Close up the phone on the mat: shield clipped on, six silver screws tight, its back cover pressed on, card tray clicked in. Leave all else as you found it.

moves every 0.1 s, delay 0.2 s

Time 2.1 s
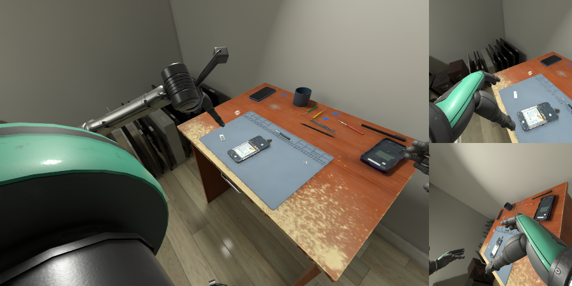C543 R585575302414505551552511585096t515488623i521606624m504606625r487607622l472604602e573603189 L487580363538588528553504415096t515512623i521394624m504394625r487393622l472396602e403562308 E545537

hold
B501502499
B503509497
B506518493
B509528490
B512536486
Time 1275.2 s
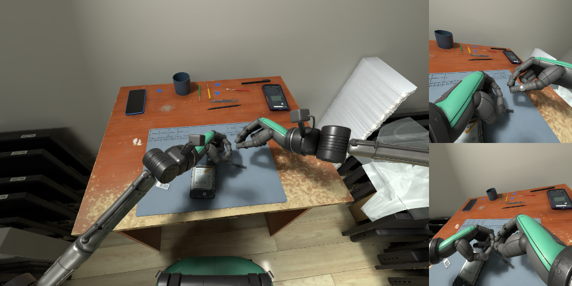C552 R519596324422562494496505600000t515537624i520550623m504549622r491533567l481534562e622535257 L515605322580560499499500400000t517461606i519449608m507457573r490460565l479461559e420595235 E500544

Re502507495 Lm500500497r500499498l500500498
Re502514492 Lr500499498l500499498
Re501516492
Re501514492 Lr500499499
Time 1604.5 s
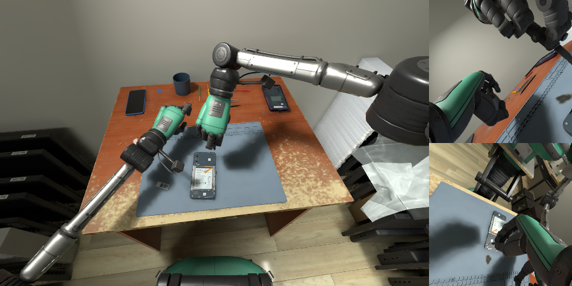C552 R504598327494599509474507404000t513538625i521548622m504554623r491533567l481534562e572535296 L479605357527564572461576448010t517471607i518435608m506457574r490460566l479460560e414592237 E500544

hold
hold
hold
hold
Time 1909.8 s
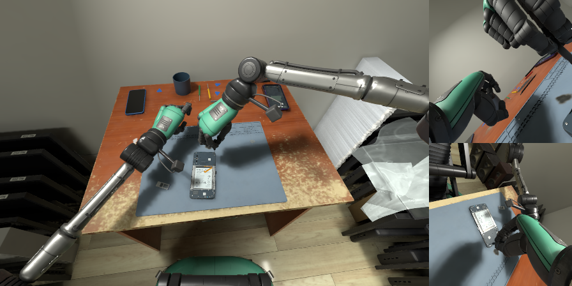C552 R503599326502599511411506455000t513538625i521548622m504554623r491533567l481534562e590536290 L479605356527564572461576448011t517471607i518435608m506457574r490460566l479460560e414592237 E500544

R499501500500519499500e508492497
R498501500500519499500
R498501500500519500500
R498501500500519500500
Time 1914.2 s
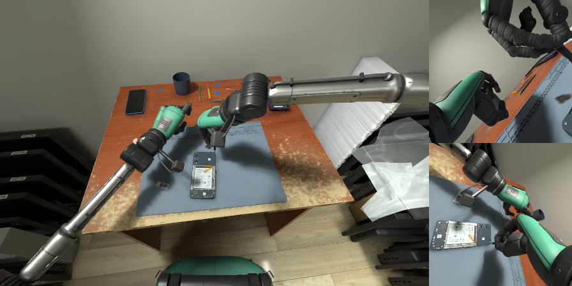C552 R501599326509599505406507534000t513538625i521548622m504554623r491533567l481534562e595526288 L479605357527564572461576448011t517471607i518435608m506457574r490460566l479460560e413592237 E500544

R503499499500454501500e495527502
R503500499500449501500
R504501500500445501500
R503500501501443501500
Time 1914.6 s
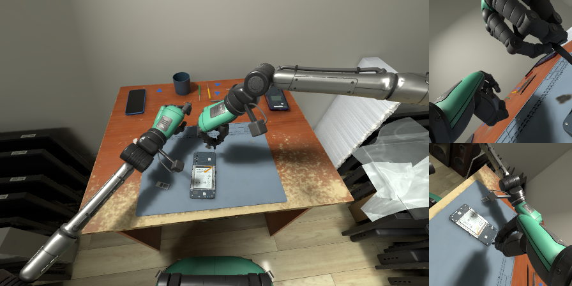C552 R503598326504600509405506470000t513538625i521548622m504554623r491533567l481534562e593534288 L479605356527564572461576448011t517471607i518435608m506457574r490460566l479460560e413592237 E500544

R503500501501442501500
R502499502501442500500
R502499503501447500500e456498514
R501500503501456500500
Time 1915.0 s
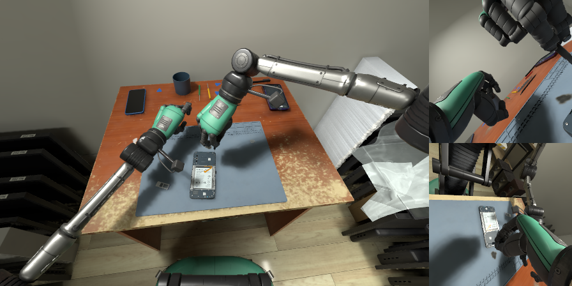C553 R504598327495599510446506416000t513538625i521548622m504554623r491533567l481534562e579539294 L479604356527564572461576448011t517471607i518435608m506457574r490460566l479460560e413592237 E500544

R501500502501472499500
R501501500500489499500
R501501500500501499500
R501501500500506499500
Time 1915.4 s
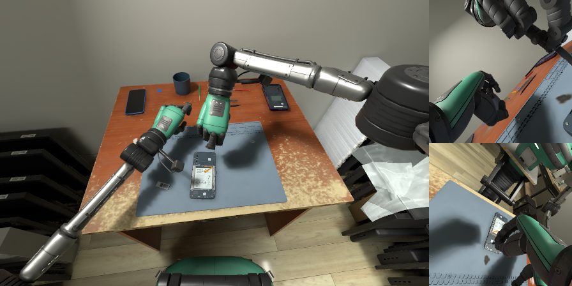C552 R504599327491599507485506401000t513538625i521548622m504554623r491533567l481534562e569538296 L479605356527564572461576448011t517471607i518435608m506457574r490460566l479460560e414592237 E500544

R500501500501506499500
hold
hold
hold
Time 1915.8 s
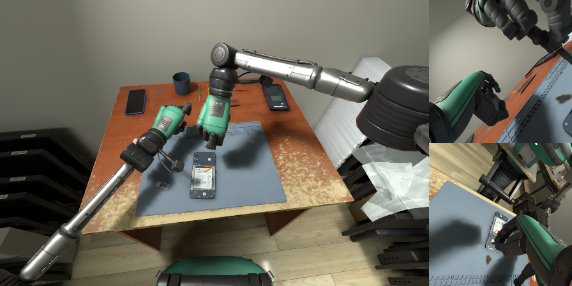C552 R504599328493599508479506402000t513538625i521548622m504554623r491533567l481534562e570538296 L479605356527564572461576448011t517471607i518435608m506457574r490460566l479460560e413592237 E500544

hold
R500499500500502500500
R500499499500504500500
R500500499
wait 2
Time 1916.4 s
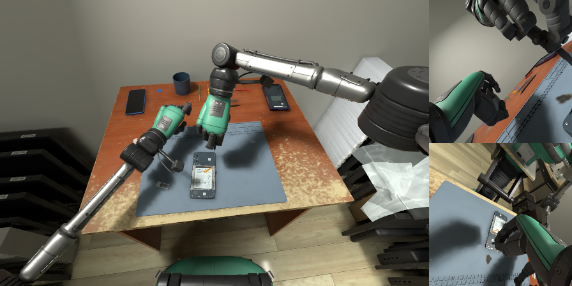C552 R504599327493599508476506403000t513538625i521548622m504554623r491533567l481534562e571539296 L479605356527564572461576448011t517471607i518435608m506457574r490460566l479460560e414592237 E500544

hold
hold
R500499500500502500500
R500499500500504500500
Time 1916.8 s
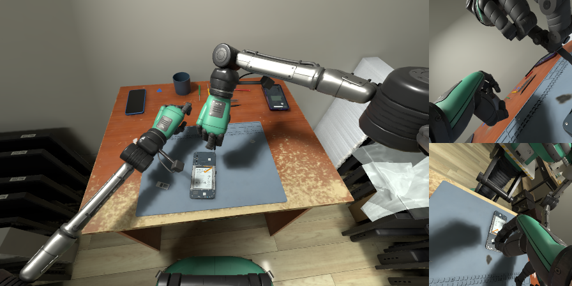C552 R504599327493599508476506403000t513538625i521548622m504554623r491533567l481534562e571539296 L479605356527564572461576448011t517471607i518435608m506457574r490460566l479460560e414592237 E500544

hold
hold
hold
R500500500500502500500
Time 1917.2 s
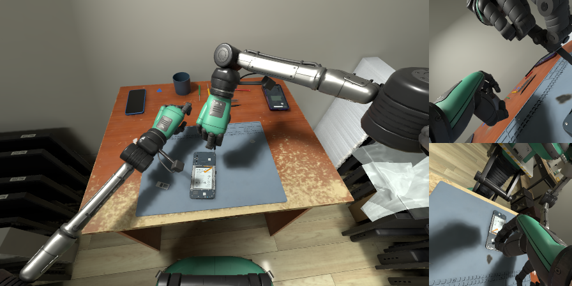C552 R504599328493599509472506404000t513538625i521548622m504554623r491533567l481534562e572539296 L479605356527564572461576448011t517471607i518435608m506457574r490460566l479460560e414592237 E500544

R500500499500503500500
R500500499500503500500
hold
hold
R500499500500502500500e501497500
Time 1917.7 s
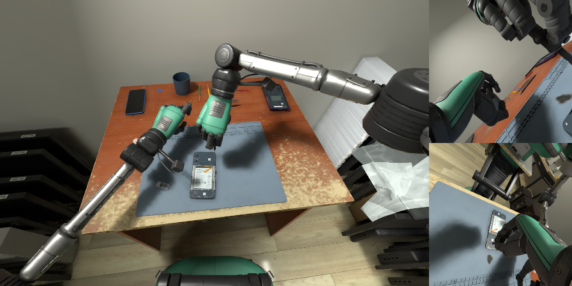C552 R504599327494599509469506405000t513538625i521548622m504554623r491533567l481534562e573539296 L479605356527564572461576448011t517471607i518435608m506457574r490460566l479460560e414592237 E500544

R500499500500503500500e503497500
R500500500500503500500e502498500
hold
R500499500
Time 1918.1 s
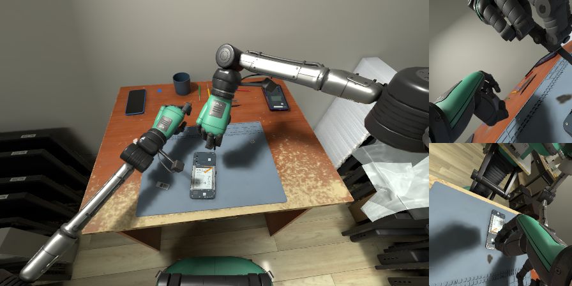C552 R504599327494599509466506406000t513538625i521548622m504554623r491533567l481534562e574538296 L479605356527564572461576448011t517471607i518435608m506457574r490460566l479460560e414592237 E500544

hold
hold
hold
R500500500500502500500
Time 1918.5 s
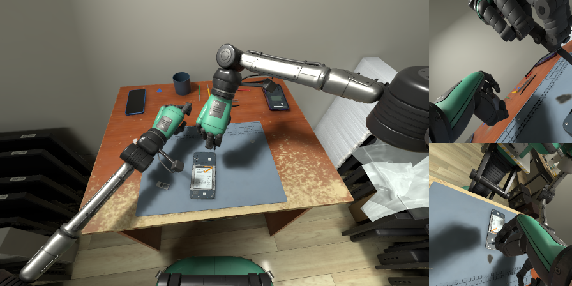C552 R504599327494599509466506406000t513538625i521548622m504554623r491533567l481534562e574538296 L479605356527564572461576448011t517471607i518435608m506457574r490460566l479460560e414592237 E500544

R500500500500504500500
hold
hold
hold
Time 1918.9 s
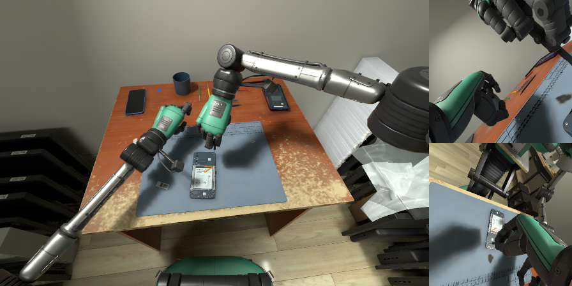C552 R504599327494599509462506408000t513538625i521548622m504554623r491533567l481534562e574538295 L479605356527564572461576448011t517471607i518435608m506457574r490460566l479460560e414592237 E500544

hold
hold
hold
R500499499500502500500
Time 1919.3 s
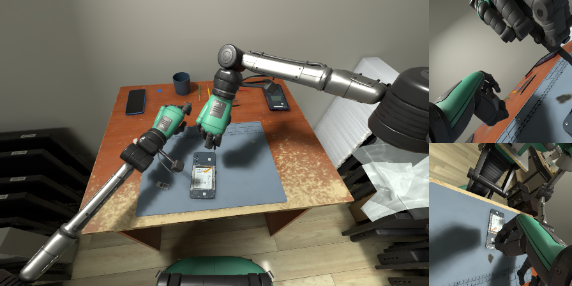C552 R504599327494599509462506408000t513538625i521548622m504554623r491533567l481534562e574538295 L479605356527564572461576448011t517471607i518435608m506457574r490460566l479460560e414592237 E500544

R500499499500504500500
hold
R500500500
hold
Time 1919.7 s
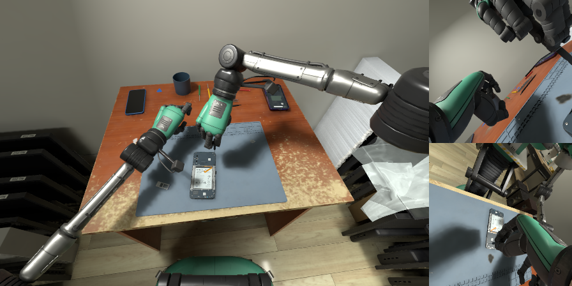C552 R504599327495599509459506409000t513538625i521548622m504554623r491533567l481534562e575538295 L479605356527564572461576448011t517471607i518435608m506457574r490460566l479460560e414592237 E500544

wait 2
R500500499500502500500
R500500499500503500500
R500500500500503500500
hold
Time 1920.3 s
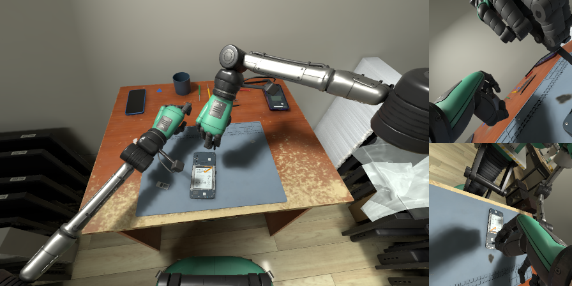C552 R504599327495599509457506410000t513538625i521548622m504554623r491533567l481534562e576539295 L479605356527564572461576448011t517471607i518435608m506457574r490460566l479460560e414592237 E500544

hold
hold
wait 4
R500499500
R500499500500501500500
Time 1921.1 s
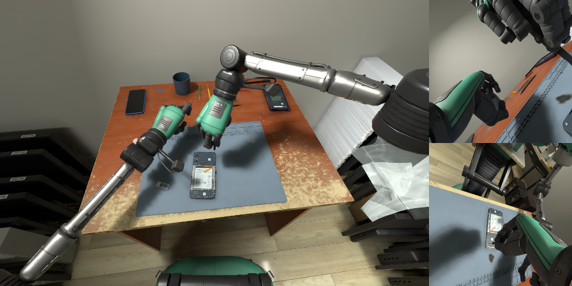C552 R504599327495599509456506410000t513538625i521548622m504554623r491533567l481534562e576539295 L479605356527564572461576448011t517471607i518435608m506457574r490460566l479460560e414592237 E500544

R500499500500502500500
R500500499500503500500
R500500499500504500500
hold
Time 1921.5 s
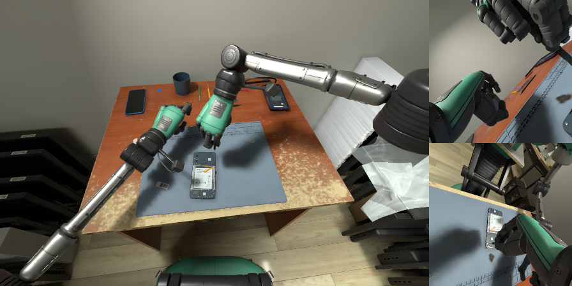C552 R504599327495599509454506411000t513538625i521548622m504554623r491533567l481534562e577539295 L479605356527564572461576448011t517471607i518435608m506457574r490460566l479460560e414592237 E500544

hold
R500500500500502500500
R500500500500504500500
hold
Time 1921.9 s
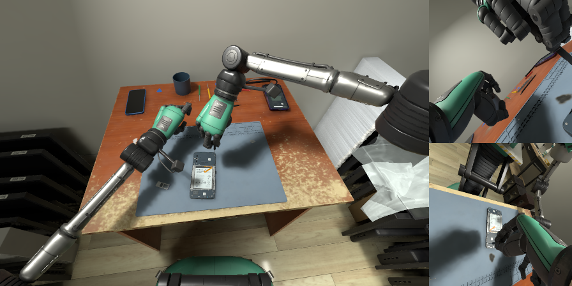C552 R504599327496599510451506413000t513538625i521548622m504554623r491533567l481534562e577539294 L479605356527564572461576448011t517471607i518435608m506457574r490460566l479460560e414592237 E500544

hold
hold
hold
hold
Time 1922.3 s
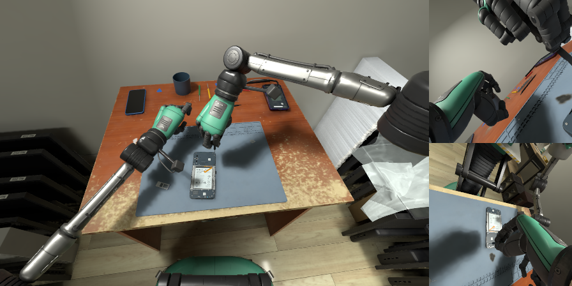C552 R504599327496599510449506414000t513538625i521548622m504554623r491533567l481534562e578539294 L479605356527564572461576448011t517471607i518435608m506457574r490460566l479460560e413592237 E500544

R500499499500502500500
R500499499500504500500
hold
R500500500
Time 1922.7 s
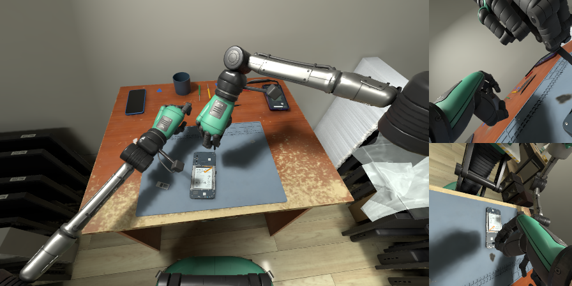C552 R504599327496599510446506416000t513538625i521548622m504554623r491533567l481534562e579539294 L479605356527564572461576448011t517471607i518435608m506457574r490460566l479460560e414592237 E500544

hold
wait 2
R499500499500502500500
R499500499500504500500
hold
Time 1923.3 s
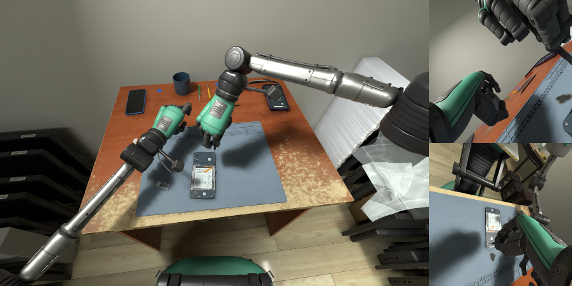C552 R503599327496599510445506417000t513538625i521548622m504554623r491533567l481534562e579539294 L479605356527564572461576448011t517471607i518435608m506457574r490460566l479460560e414592237 E500544

hold
R500499500500502500500
R500499500500504500500
hold
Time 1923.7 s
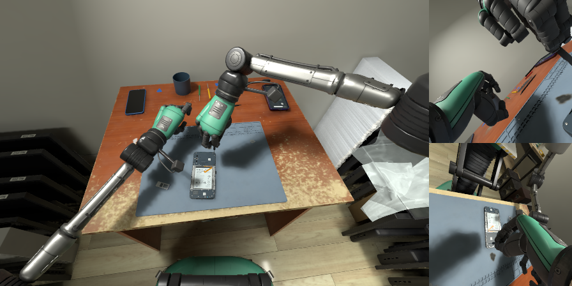C552 R503599327497599510442506419000t513538625i521548622m504554623r491533567l481534562e580539294 L479605356527564572461576448011t517471607i518435608m506457574r490460566l479460560e414592237 E500544

hold
hold
R500501500
hold
hold
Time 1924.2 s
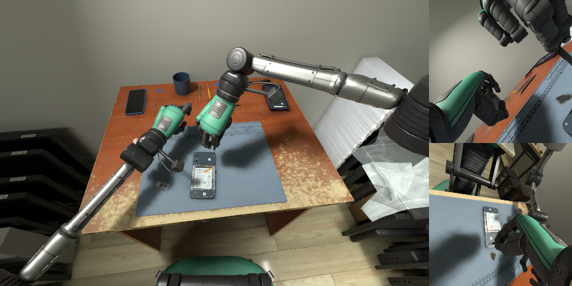C552 R503599327497599510440506420000t513538625i521548622m504554623r491533567l481534562e580539293 L479605356527564572461576448011t517471607i518435608m506457574r490460566l479460560e413592237 E500544

hold
hold
hold
hold
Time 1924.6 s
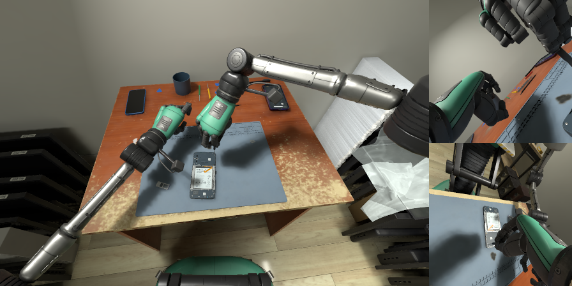C552 R503599327497599510440506420000t513538625i521548622m504554623r491533567l481534562e580539293 L479605356527564572461576448011t517471607i518435608m506457574r490460566l479460560e414592237 E500544

hold
hold
hold
hold
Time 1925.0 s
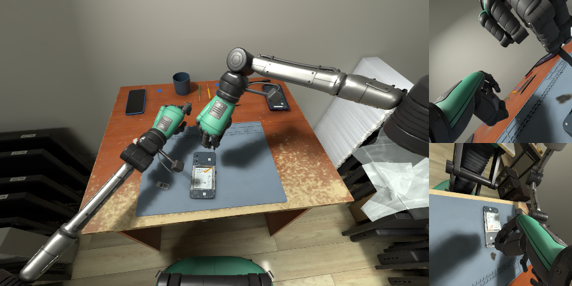C552 R503599327497599510440506420000t513538625i521548622m504554623r491533567l481534562e580539293 L479605356527564572461576448011t517471607i518435608m506457574r490460566l479460560e414592237 E500544

hold
hold
hold
hold
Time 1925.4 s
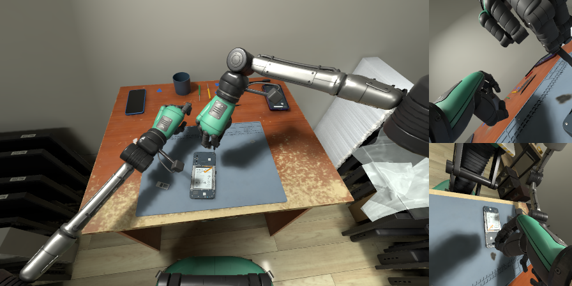C552 R503599327497599510440506420000t513538625i521548622m504554623r491533567l481534562e580539293 L479605356527564572461576448011t517471607i518435608m506457574r490460566l479460560e414592237 E500544

hold
R500498500
R500498500500501500500
R500499499500503500500
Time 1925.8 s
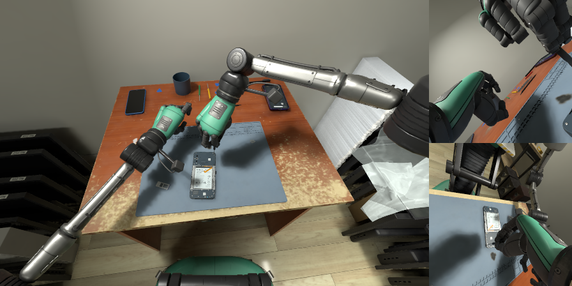C552 R503599327497599510440506420000t513538625i521548622m504554623r491533567l481534562e580539293 L479605356527564572461576448011t517471607i518435608m506457574r490460566l479460560e414592237 E500544

R500500499500504500500e503497499
R500500499500504500500e504496499
hold
hold
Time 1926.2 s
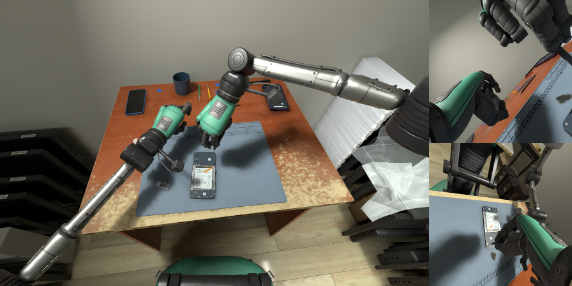C552 R503599327497599510437506423000t513538625i521548622m504554623r491533567l481534562e582538293 L479605356527564572461576448011t517471607i518435608m506457574r490460566l479460560e414591237 E500544

hold
hold
R500500500500502500500
R500500500500504500500
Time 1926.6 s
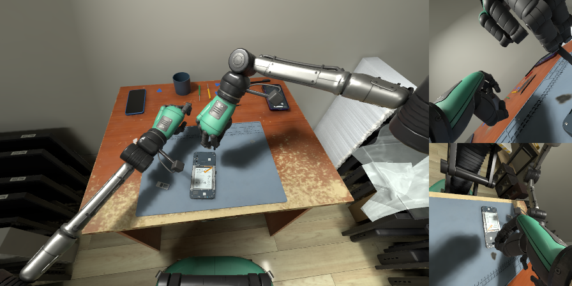C552 R503599327497599510436506424000t513538625i521548622m504554623r491533567l481534562e582538293 L479605356527564572461576448011t517471607i518435608m506457574r490460566l479460560e414592237 E500544

hold
hold
hold
R500500500500502500500
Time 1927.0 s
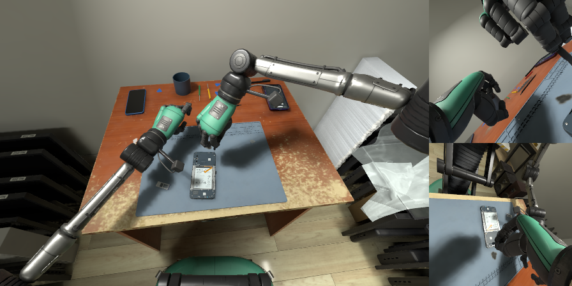C552 R503599327498599510433506426000t513538625i521548622m504554623r491533567l481534562e583538293 L479605356527564572461576448011t517471607i518435608m506457574r490460566l479460560e414592237 E500544

R500499500500504500500
hold
hold
hold
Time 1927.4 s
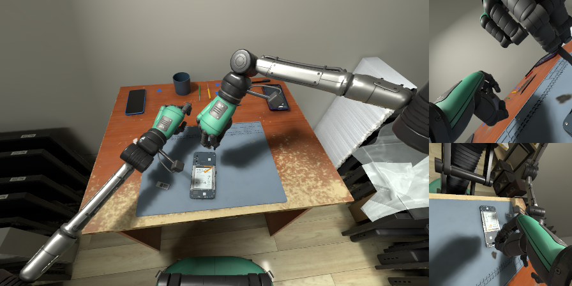C552 R503599327498599510431506428000t513538625i521548622m504554623r491533567l481534562e583538292 L479605356527564572461576448011t517471607i518435608m506457574r490460566l479460560e414592237 E500544

R499500499500502500500
R499500499500504500500
hold
hold
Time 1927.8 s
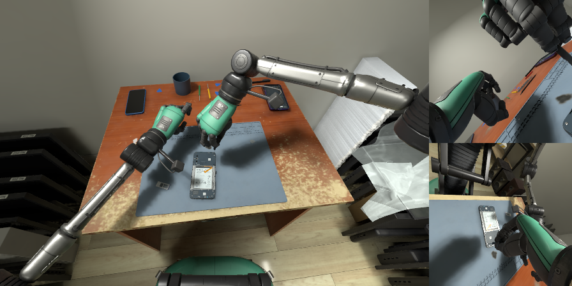C552 R503599327499599510428506431000t513538625i521548622m504554623r491533567l481534562e584538292 L479605356527564572461576448011t517471607i518435608m506457574r490460566l479460560e414592237 E500544

hold
R500500500500502500500
R500500500500504500500
hold
hold
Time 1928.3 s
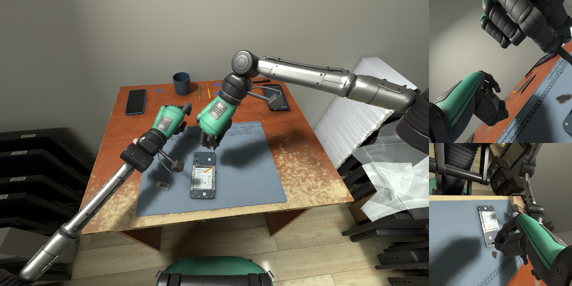C552 R503599327499599510427506432000t513538625i521548622m504554623r491533567l481534562e585539292 L479605356527564572461576448011t517471607i518435608m506457574r490460566l479460560e414592237 E500544

hold
hold
hold
hold
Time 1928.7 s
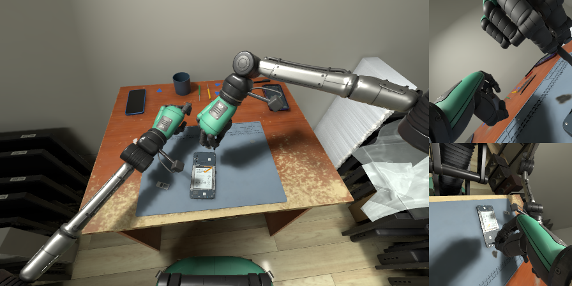C552 R503599327499599510426506433000t513538625i521548622m504554623r491533567l481534562e585539292 L479605356527564572461576448011t517471607i518435608m506457574r490460566l479460560e414592237 E500544

R500499499500502500500
R500499499500504500500
hold
hold
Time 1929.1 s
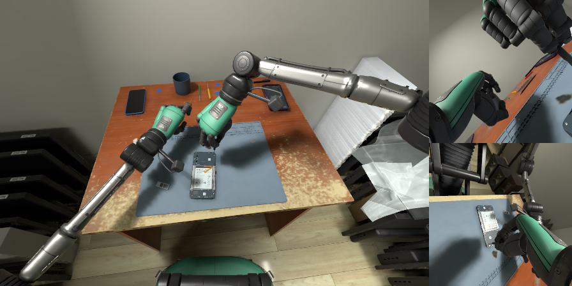C552 R503599326499599510425506435000t513538625i521548622m504554623r491533567l481534562e585539292 L479605356527564572461576448011t517471607i518435608m506457574r490460566l479460560e414592237 E500544

R500500500
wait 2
R500500500
R500501500
hold
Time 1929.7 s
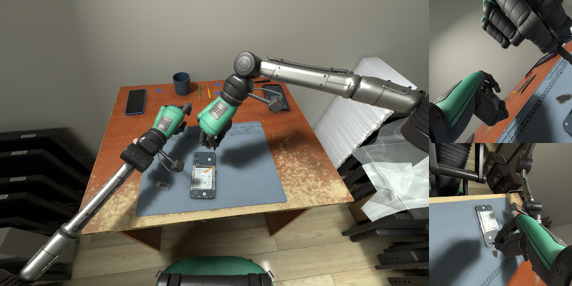C552 R503599326499599510423506436000t513538625i521548622m504554623r491533567l481534562e586539291 L479605356527564572461576448011t517471607i518435608m506457574r490460566l479460560e414592237 E500544

hold
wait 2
R501501500
R501501500500501500500
R501501499500504500500
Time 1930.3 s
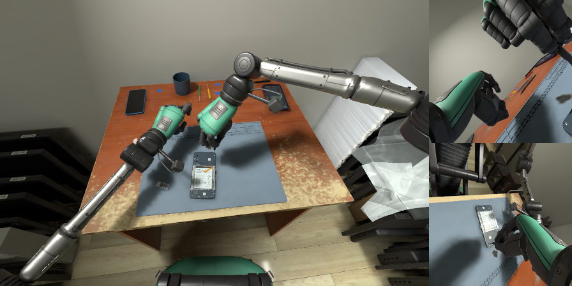C552 R503599327499599510423506436000t513538625i521548622m504554623r491533567l481534562e586539291 L479605356527564572461576448011t517471607i518435608m506457574r490460566l479460560e414592237 E500544

R500501499500507500500
R499501499499511500500
R499501500499514499500
R499501499500516499500e509495496
